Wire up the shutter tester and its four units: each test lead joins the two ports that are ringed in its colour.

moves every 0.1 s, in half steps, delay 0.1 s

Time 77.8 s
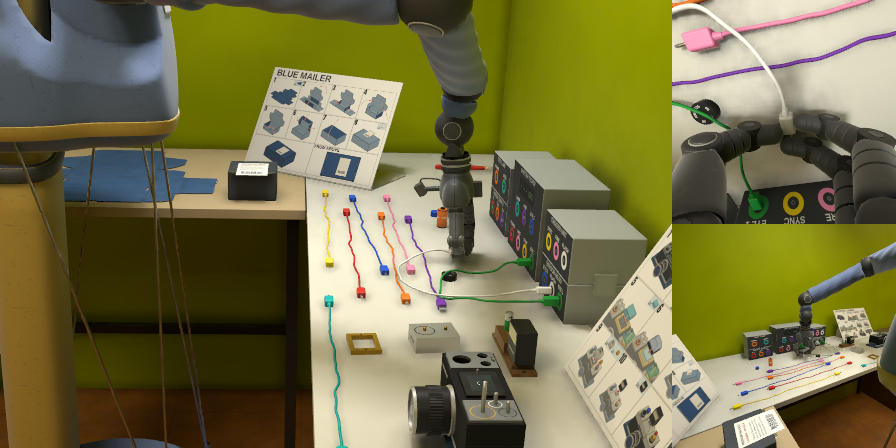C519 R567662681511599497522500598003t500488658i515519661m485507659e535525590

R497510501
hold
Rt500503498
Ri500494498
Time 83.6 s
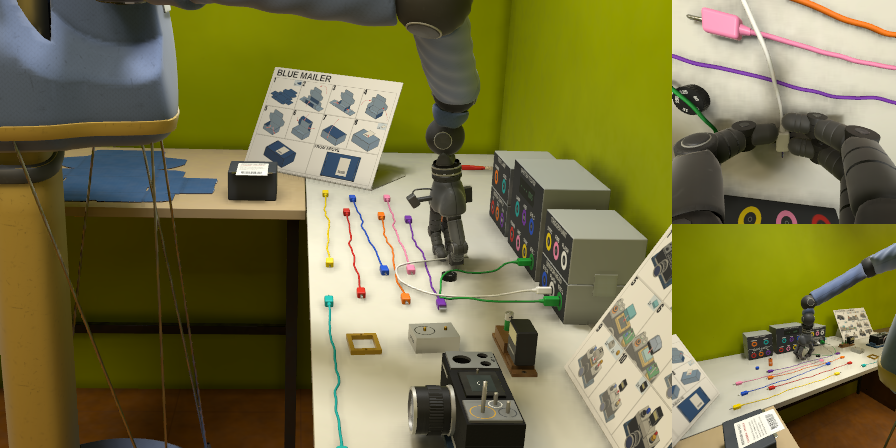C519 R563665683511599502481500598007t500482658i515507659m485516659e535525589

Rt500526482i500480487m500479488
Rt500527481i500479486m500478487
Ri500478486m500478487
hold
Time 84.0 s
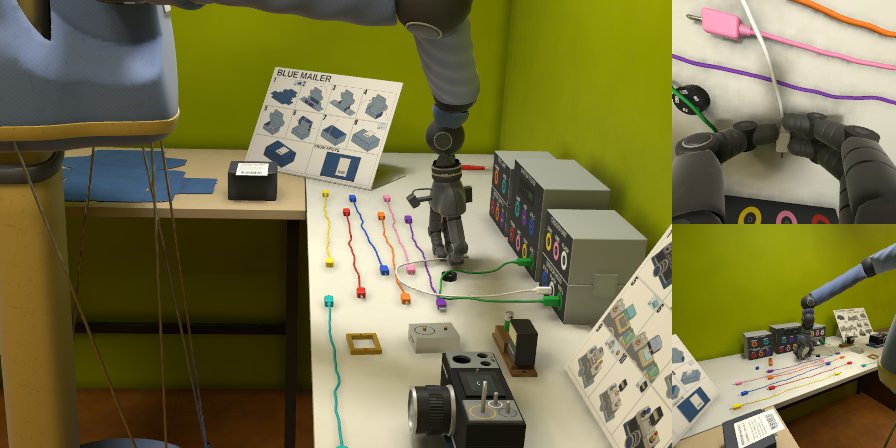C519 R563665683511599502481500598005t500483658i515506659m485515659e535525589

hold
R498488499t500524483i500480488m500480489
R499476497t500522486i500482490m500482491
R497458490t500520487i500483491m500484492
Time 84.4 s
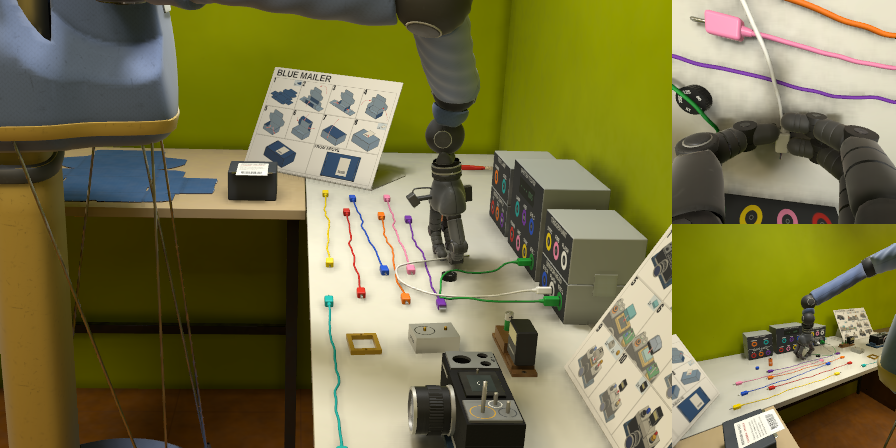C519 R563664683511599502481500598005t500483659i515506659m485514659e535525589

R496444477499500497500i500484491m500484492
R495442448500502496500t500519488i500485491m500485492
R492446417502502494500t500518489i500485492m500485493e450470409
R489452403502502494500i500486492m500486493e436470397
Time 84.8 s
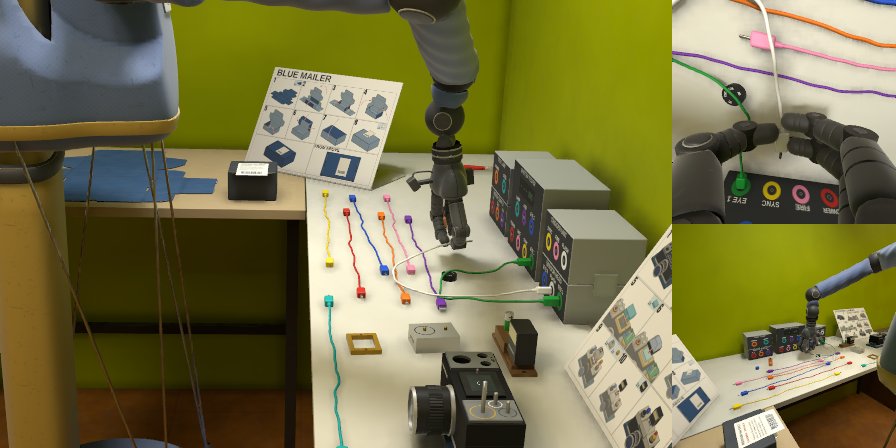C519 R563654676513599502482500598005t500483659i515506660m485515660e531519580

R491454399502502494500t500515491i500488493m500488494e431476399
R492456402502502494500t500513492i500490494m500490495e426486401
R492454402502502494500t500514492i500489494m500489495e418488403
R494452403500502494500t500513492m500490495
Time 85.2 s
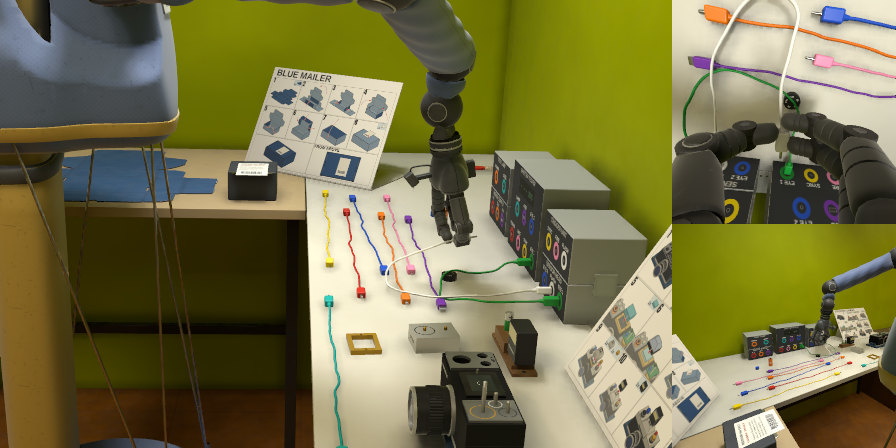C519 R561643652518598505484498599005t500482659i515506660m485515660e516514557

R490456401500502494500t500514492m500489494
R490454401500504494500t500515491i500488493m500488494
R490454401500504494500t500513493i500490495m500490495e399502419
R492454402502502494500t500514492i500489494m500489494e398504427
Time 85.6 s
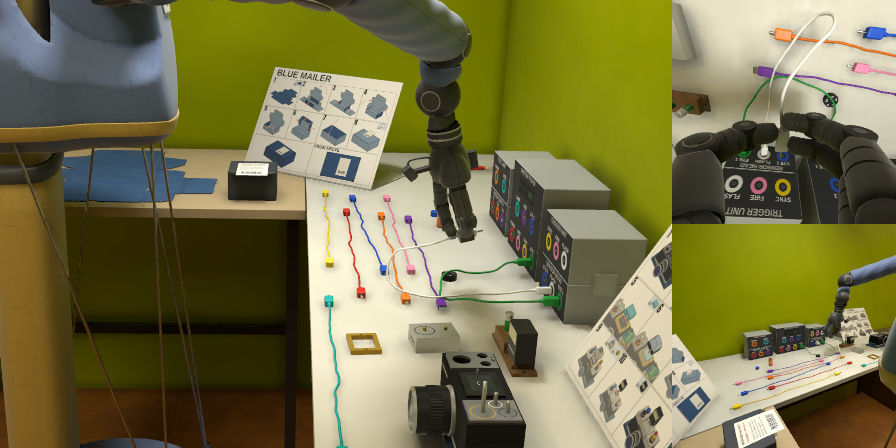C519 R560633629523597506486498599006t500482660i515506660m485515661e495512537

R492454402502502494500e394508431
R490454401500502494500t500513492i500490494m500490495
R490454401500502494500t500515491i500489493m500489494
R492454402500502494500t500516491i500487493m500487494
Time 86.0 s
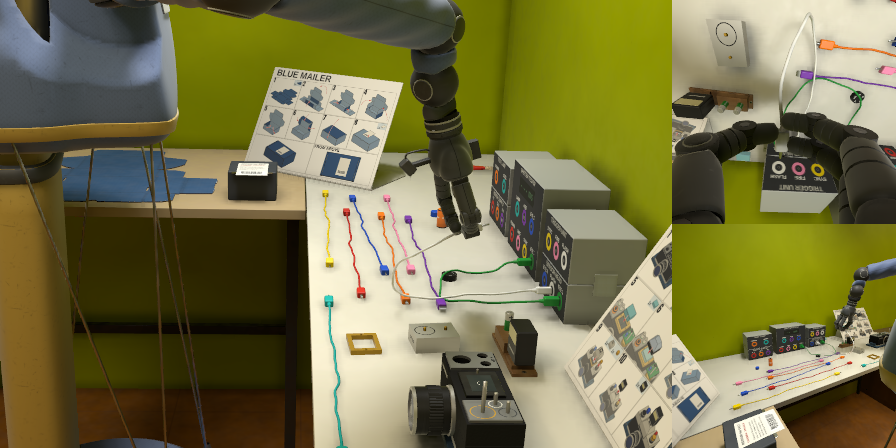C519 R558625610527596507487496599006t500482660i515506661m485515661e471514522

R492454402500504494500t500517490i500486492m500486493
R495456405500504494500
R500466420
R515498489500502504500
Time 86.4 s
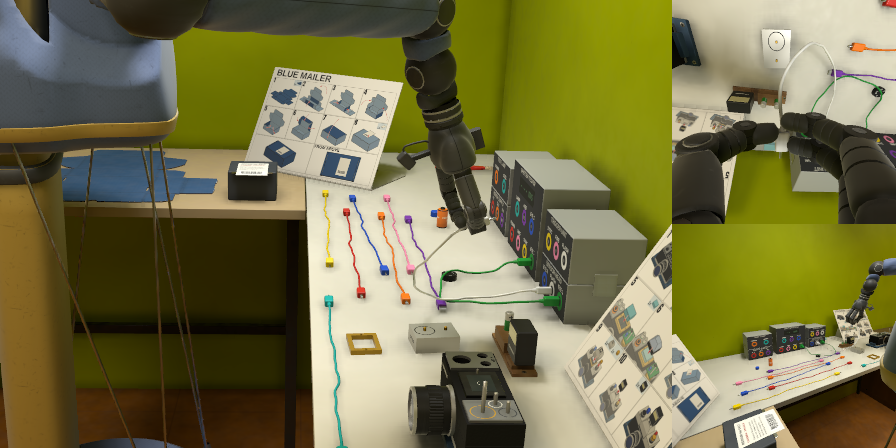C519 R557615588532595508488495599005t500482660i515506660m485515661e449520512

R531532562501504509500
R541552601497504512500t500516490i500488493m500488493e630462552
R541552607499502513500t500514492i500490494m500489495
R541548596499502513500t500515491i500488493m500488494
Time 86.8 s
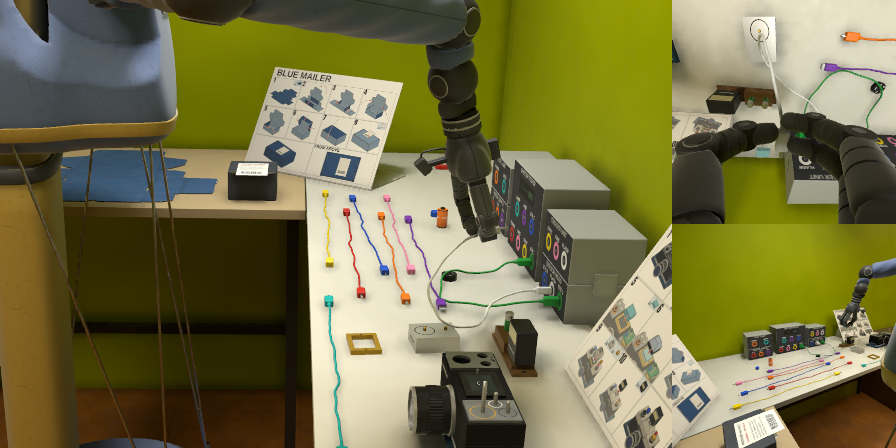C519 R563621595526596508491494599005t500482660i515506660m485515661e463516518

R541548581501502513500t500517490i500487493m500487493
R550544557502502512500t500518489i500487492m500486492
R559540535501502509500
R560532518e562498549
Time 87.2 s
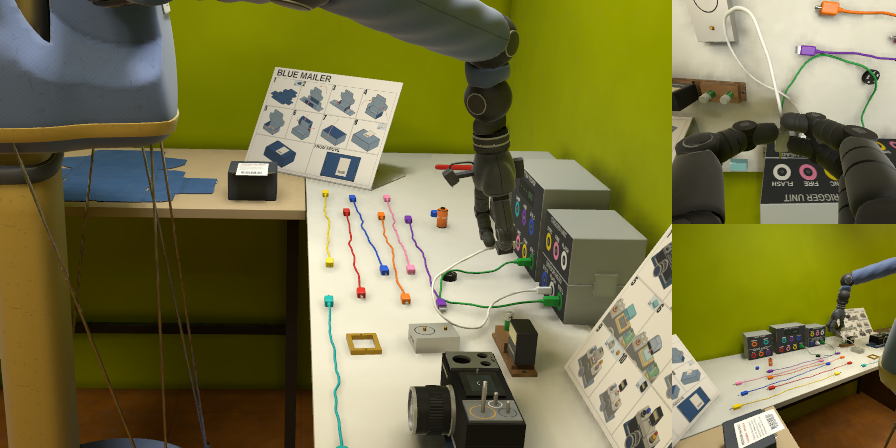C519 R575633613515599507493494600005t500482660i515506660m485515661e489512532

R557522508501500503500e547500538
R545512505
R532508502t500516490i500488493m500487493
R514504502t500517490i500487493
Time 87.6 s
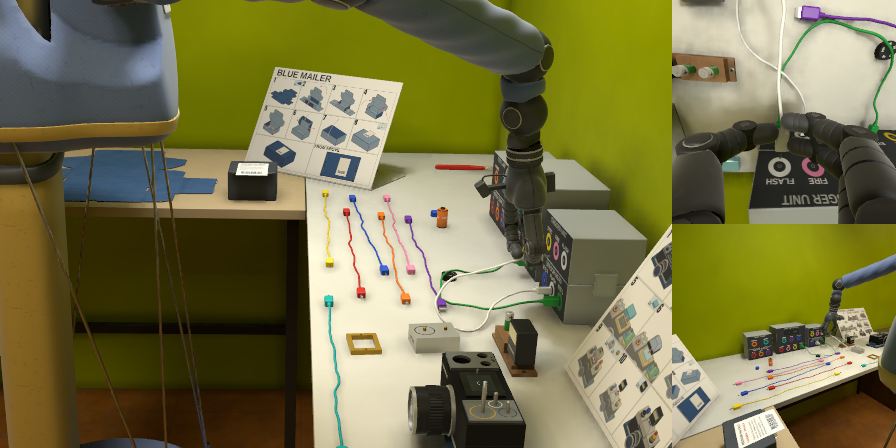C519 R587639615512599508493493600005t500482660i515506660m485515661e500512541

Rt500514492i500490494m500489494
Rm500490495
hold
Rt500513492
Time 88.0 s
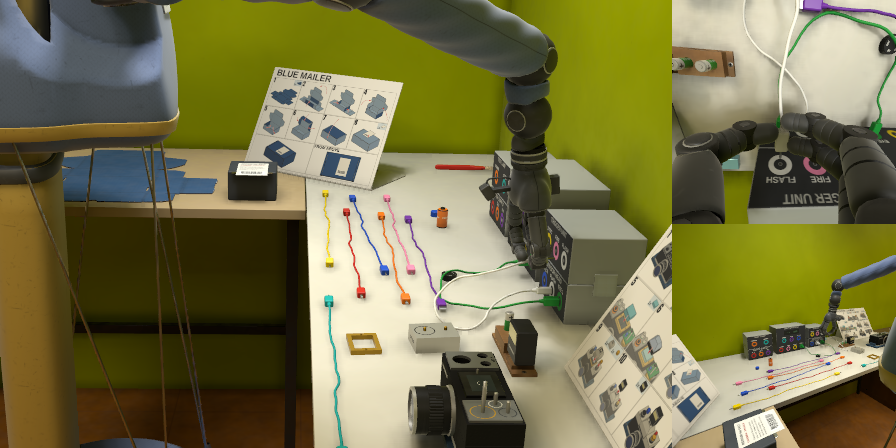C519 R589639615513599508493493600005t500482660i515506660m485515661e501512543

R503496503499500504500
R509494504498496510500
R514494503500496511500
R512498503500498506500
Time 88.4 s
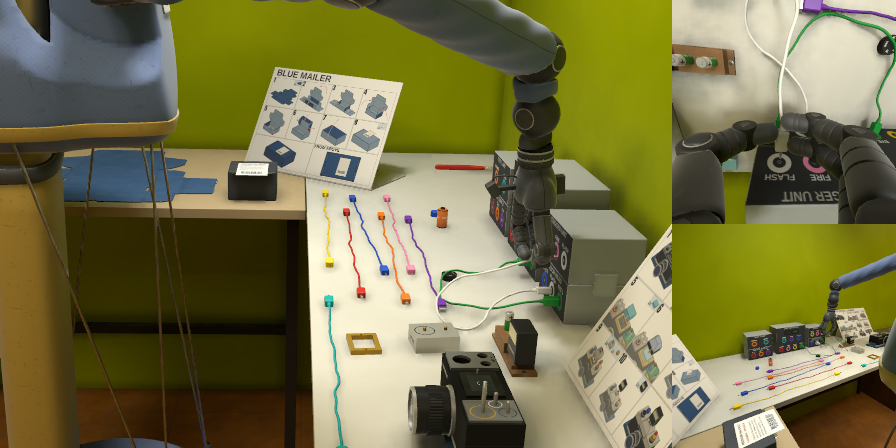C519 R590639615508599507492493599005t500482660i515505660m485515661e504512545

R508500501
R507500503
R507498503
R512496503
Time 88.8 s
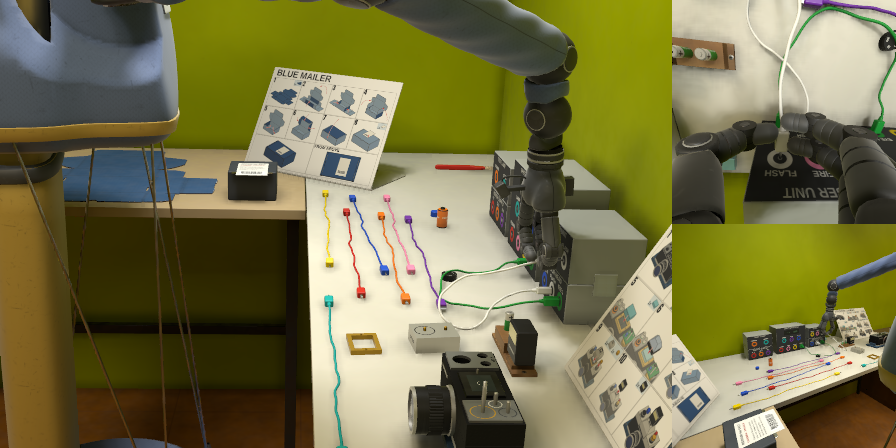C519 R593640615507600507492493599005t500482660i515505660m485515661e507512548

R512494503
Rt500515491i500489494m500488494
Rt500516490i500488493m500487493
Rt500518489i500487492m500486492
